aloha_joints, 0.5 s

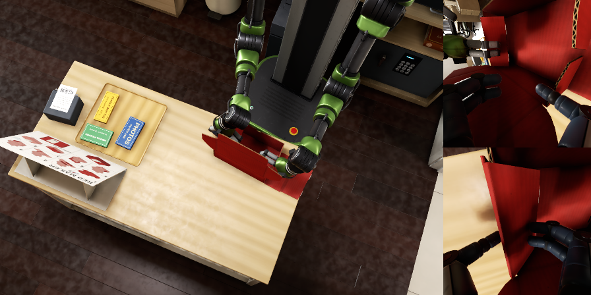R joints -22 20 82 -30 -105 -75, 574 -57 816, 11 20 -97, -5 98 19, 36, tips 0 -29 129, 12 25 129, -12 22 128. L joints 3 17 88 13 -96 -91, 600 115 871, 11 -79 -60, 12 61 -78, 50, tips 0 37 131, 12 -30 130, -12 -30 130. Torso joints 612. Base. Camera 1127 229 2548, -28 -16 -95, -52 85 1
[0.058, 0.305, 1.530, 0.227, -1.683, -1.588, 0.40, 0.000, 0.037, 0.131, 0.012, -0.030, 0.130, -0.012, -0.030, 0.130, -0.385, 0.341, 1.439, -0.529, -1.826, -1.312, 0.28, 0.000, -0.029, 0.129, 0.012, 0.025, 0.129, -0.012, 0.022, 0.128, 0.612, 0.000, 0.000, 0.000]

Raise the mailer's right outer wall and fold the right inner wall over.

[0.067, 0.309, 1.497, 0.254, -1.664, -1.599, 0.45, 0.000, 0.044, 0.133, 0.012, -0.031, 0.130, -0.012, -0.031, 0.130, -0.385, 0.343, 1.415, -0.534, -1.811, -1.304, 0.17, 0.000, -0.027, 0.128, 0.012, 0.020, 0.130, -0.012, 0.016, 0.130, 0.611, 0.000, 0.000, 0.001]
